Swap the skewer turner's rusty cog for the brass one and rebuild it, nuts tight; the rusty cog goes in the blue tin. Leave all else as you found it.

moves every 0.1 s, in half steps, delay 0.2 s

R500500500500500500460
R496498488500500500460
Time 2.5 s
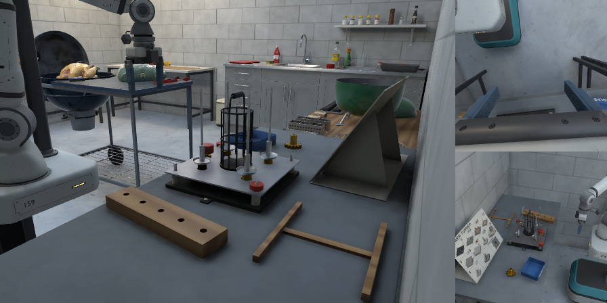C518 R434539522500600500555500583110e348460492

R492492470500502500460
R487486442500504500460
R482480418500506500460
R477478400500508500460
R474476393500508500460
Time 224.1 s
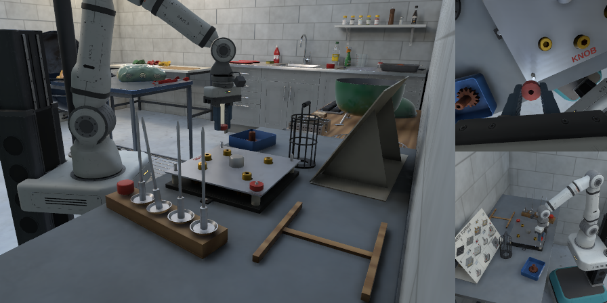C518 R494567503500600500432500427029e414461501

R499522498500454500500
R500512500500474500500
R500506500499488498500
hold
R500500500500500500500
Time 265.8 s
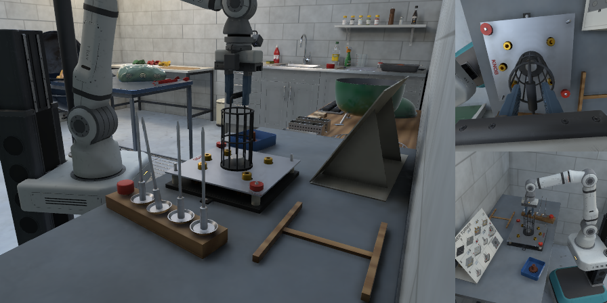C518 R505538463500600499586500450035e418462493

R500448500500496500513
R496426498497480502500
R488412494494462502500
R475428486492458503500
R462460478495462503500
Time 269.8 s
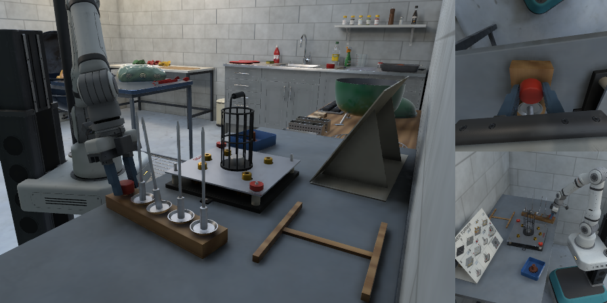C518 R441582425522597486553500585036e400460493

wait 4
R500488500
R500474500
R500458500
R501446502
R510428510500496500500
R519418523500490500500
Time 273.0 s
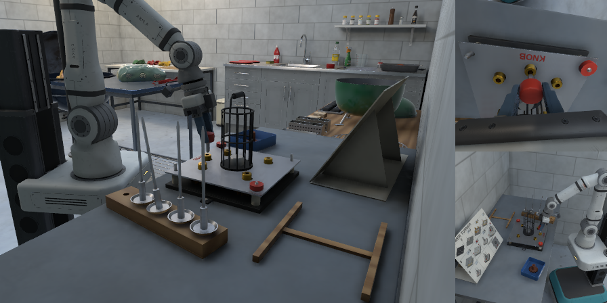C518 R485567475525597492530500595036e395459501

R500512500
R500510500
R500510500
R500510500
R500510500
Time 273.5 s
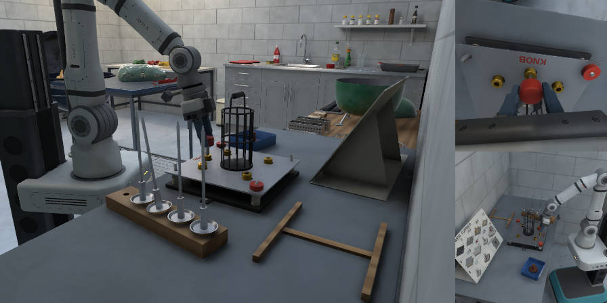C518 R485570475525596492529500596036e397459500

R500510500
R500512500
R500512500
R500512500
R500510500
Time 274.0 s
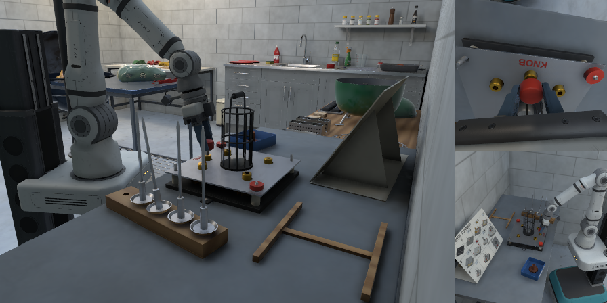C518 R485573475525596492529500596036e399459500

R500510500
R500510500
hold
R500500500
hold
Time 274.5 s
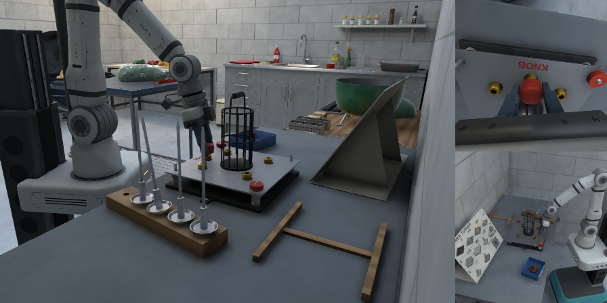C518 R485575475526596492529500596036e400459499

hold
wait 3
R500500500500500500512
hold
hold
hold
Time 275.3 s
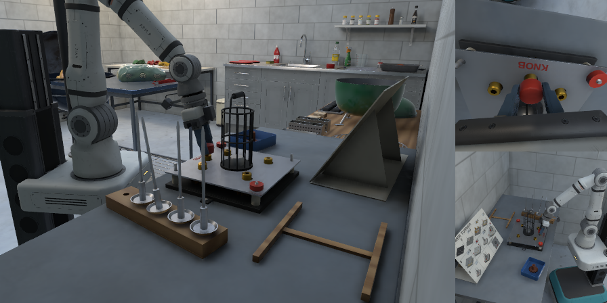C518 R485575475525596492529500596044e400459499

hold
hold
hold
hold
R500490500
R500480500
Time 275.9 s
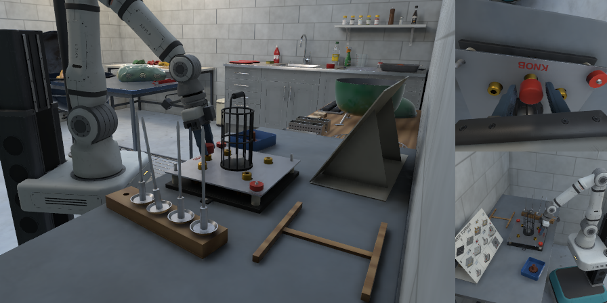C518 R485575475525596492529500596048e400459499

R500468500
R498458497501500502474
R491430487502500503500
R482404471503500508500
R467396445502500510500
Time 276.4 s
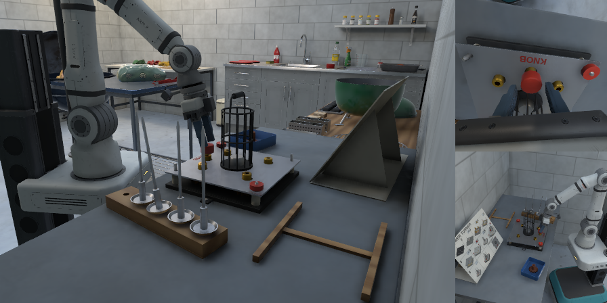C518 R484562473524597493529500596033e394459501

R458406422504500512500
R449420406504500512500
R445430397504500512500
R440440390502500513500
R440446386502502513500
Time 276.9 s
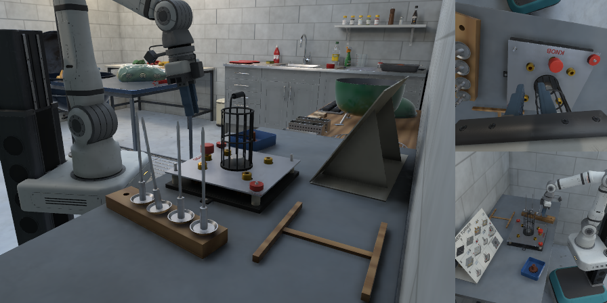C518 R473541454515599496529499596022e389460506

R439452384502500513500
R439458384502500513500
R442470392502500513500
R449482406502500513500
R465500436501500509500
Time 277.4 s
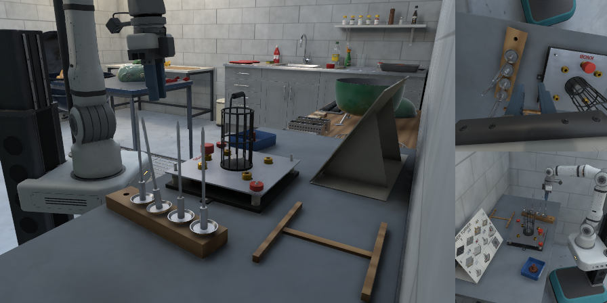C518 R458529426505600499529499596022e398459499

R481514462
R490516482500500503500
hold
R499504498
hold
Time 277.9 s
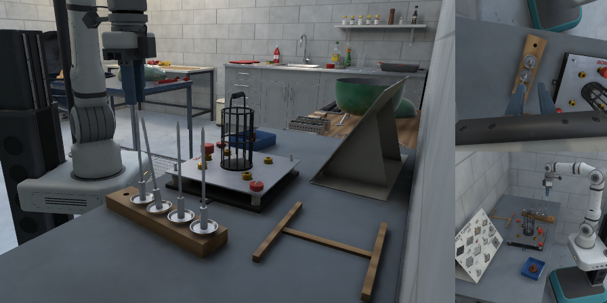C518 R452531416500600500529500596022e401460493

hold
hold
R502514499
R502532499
R502550499
R500558500
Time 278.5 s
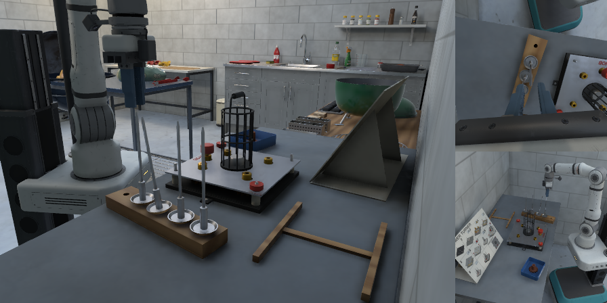C518 R452535416500600500529500596022e402460493

R500562500
R502562499
R502550499
R502536499
R500518500
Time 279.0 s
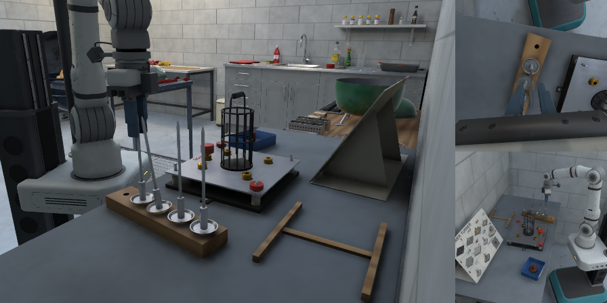C518 R453550416500600500529500596022e404460489

hold
hold
R498500501498500501478
hold
R500500500
hold
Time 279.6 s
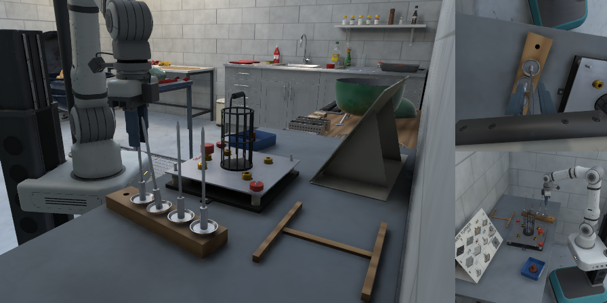C518 R452551416500600500529500596019e404460489

hold
hold
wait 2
R500486500
R500472500
R500458500
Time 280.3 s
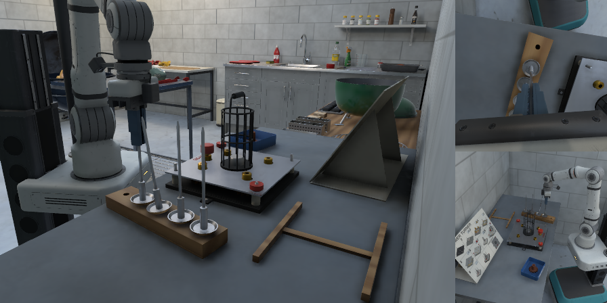C518 R453550416500600500529500596006e404460489

R500448500
R503444505
R509448513
R526466526
R544482535
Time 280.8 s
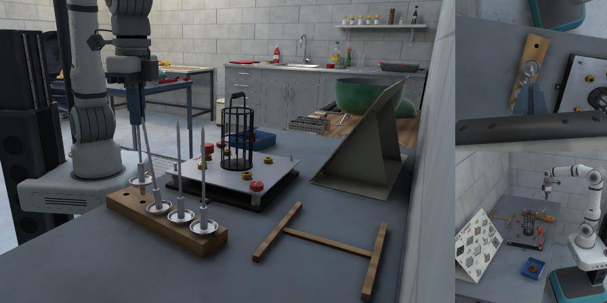C518 R454537417500600499529501596006e402460493

R571490538
R590490537
R601490537
R606490536502500499500
R605490534
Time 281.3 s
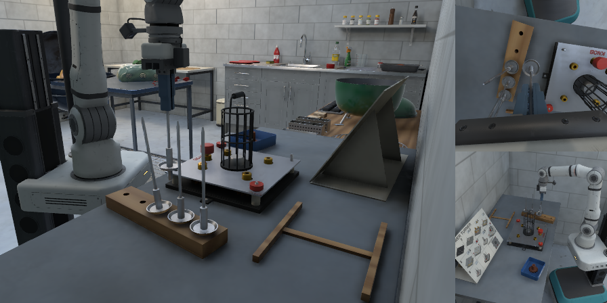C518 R475534427499600499529501596006e407460491

R606492533
R606490533
R606490536
R604490540
R600490545
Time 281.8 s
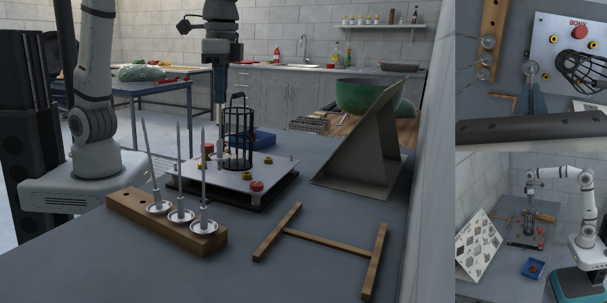C518 R502532436499600500529500596006e421464485

R594490554
R585488565
R575488579
R562488588
R539490587
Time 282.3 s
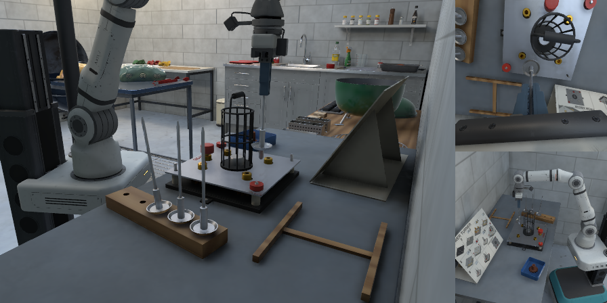C518 R525529453500600500529500596006e437469485

R515494580
R495506559
R488520538
R490528517
R496530508
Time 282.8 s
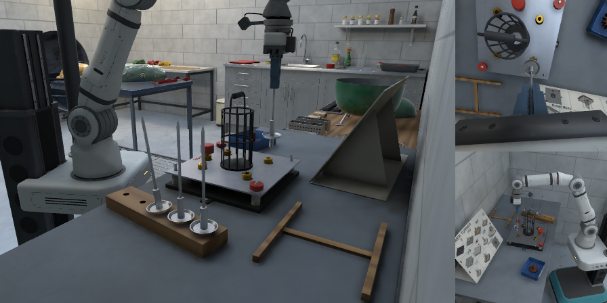C518 R527531469500600500529500596006e437468491

R500522503
R498512501
hold
hold
hold
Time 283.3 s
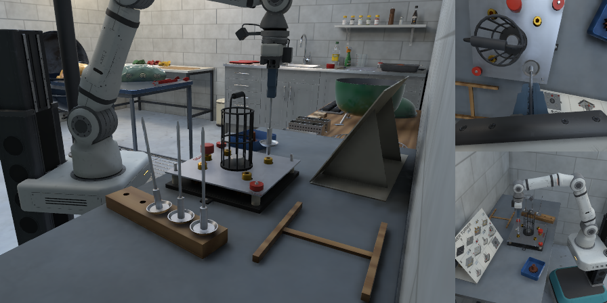C518 R527535469500600500529500596006e436468491

R500500500
R502506499
R502510499
R502510499
R500510500
R500510500
R500510500
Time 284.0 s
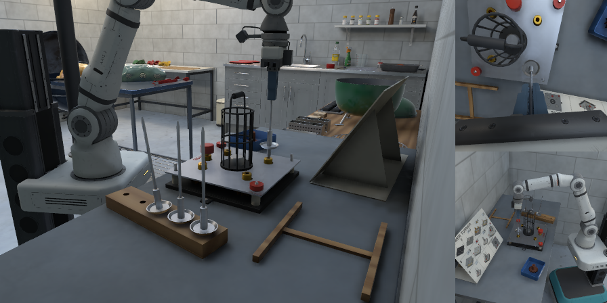C518 R527537469500600500529500596006e437468491

R500510500
R500510500
R500510500
R500510500
R500510500
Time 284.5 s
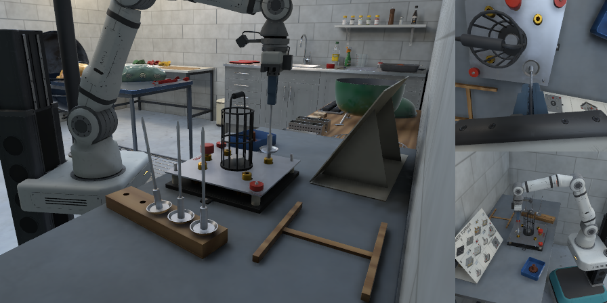C518 R527540469500600500529500596006e437468491

R500510500
R498510501
R498510501
R500510500
R500508500
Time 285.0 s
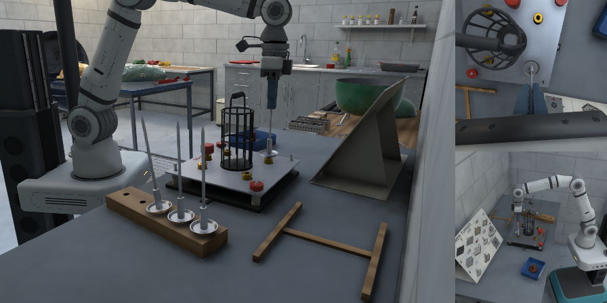C518 R527543469500600500529500596006e438469491

hold
hold
R500500500
hold
hold
hold
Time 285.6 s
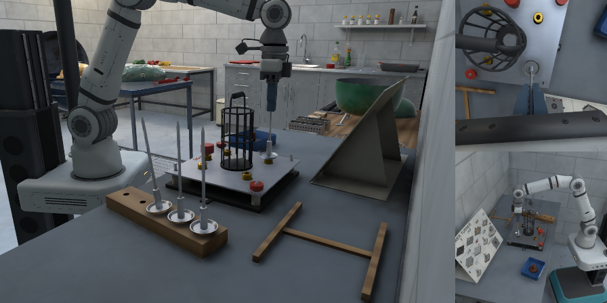C518 R527544469500600500529500596006e438469491

R500500500500500500517
hold
hold
hold
hold
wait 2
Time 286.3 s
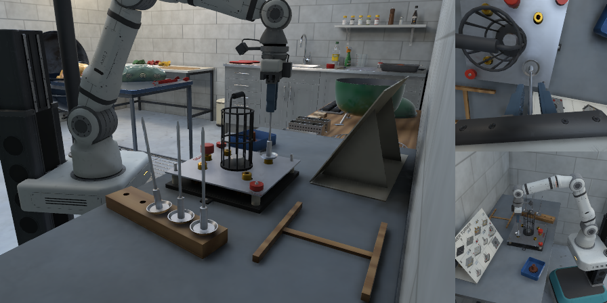C518 R527544469500600500529500596023e438469491

hold
hold
hold
hold
R500488500
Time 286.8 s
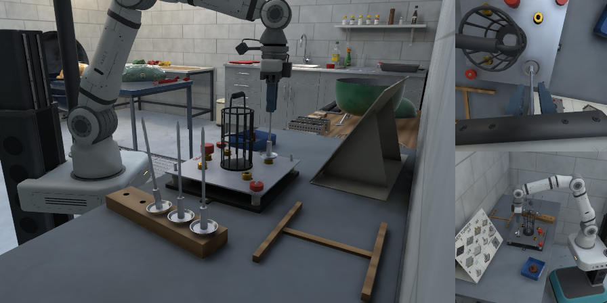C518 R527544469500600500529500596023e438469491

R500474500
R499456498
R497444500
R500434500
R497432500
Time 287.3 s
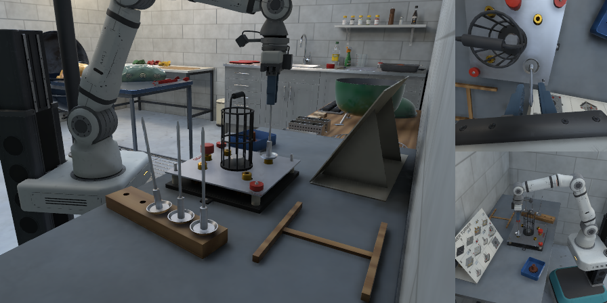C518 R527536469500600500529500596023e437468491

R485432486
R468436469
R443452442
R419474420
R405492406
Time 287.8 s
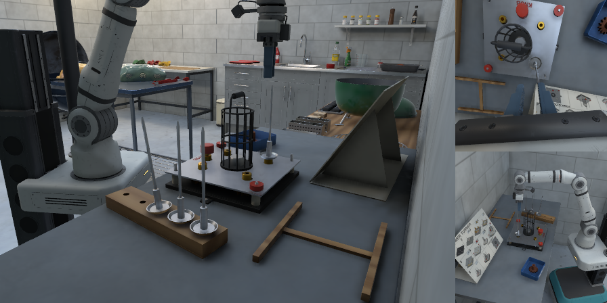C518 R519519461500600500529500596023e432466490

R402502402
R404508401
R404510401
R402510402
R402510402
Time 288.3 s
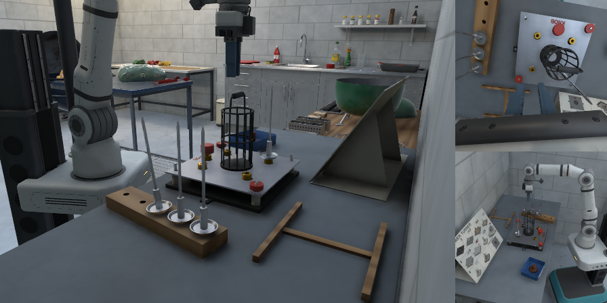C518 R493520435501600500529499596023e417462488

R401512401
R404516401
R413524410
R424532423
R450536450
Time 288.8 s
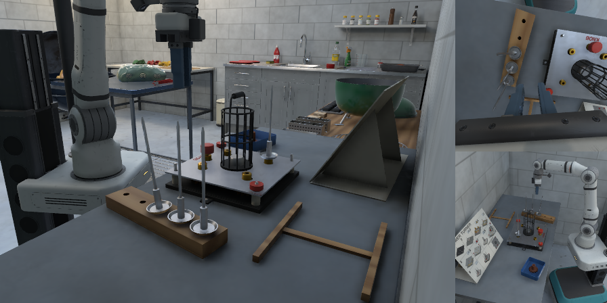C518 R469525412501600500529499596023e410462484

R476534473
R493524490
R497512495
hold
hold
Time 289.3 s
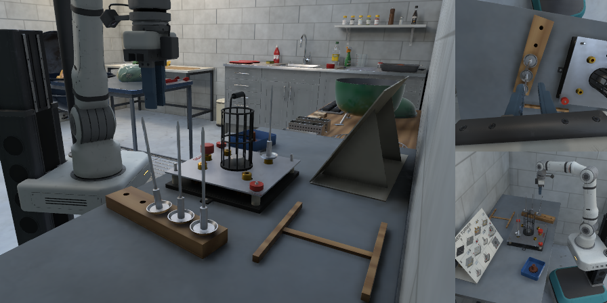C518 R464531406500600500529500596023e410462482

hold
R486510498503500493500
R474522494505500487500
R475532493504500488500
R488542496501500492500
R500560500
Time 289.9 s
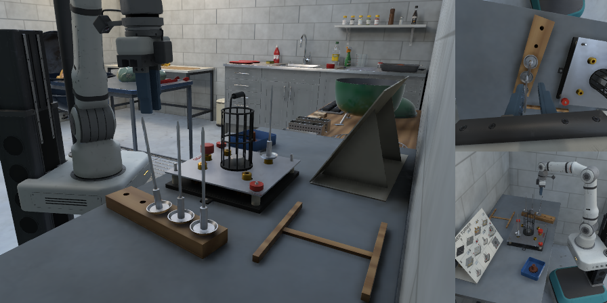C518 R460534405506600502529496596023e408462482

R503570500
R506564501
R506550501
R503528500
hold
